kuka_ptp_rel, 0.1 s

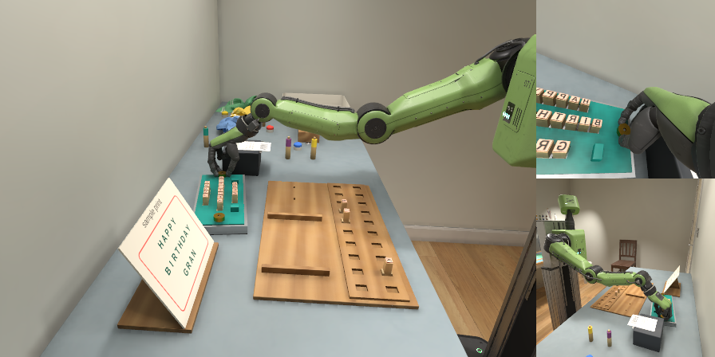R joints 58 0 43 -61 10, 772 -148 40, 5 11 -99, 99 -14 3, 14, tips 11 29 123, 24 59 125, 0 57 124, -10 43 56. Torso joints 616. Base. Camera 517 805 482, 12 -90 -42, -99 -14 3

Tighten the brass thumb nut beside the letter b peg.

PTP_REL {A1 -0.06, A2 -0.06, A3 0.18, A4 -0.11, A5 -0.01}
GRIP(0.9)
SET_base({forward -0.1, left 0.0, turn_left -0.08})
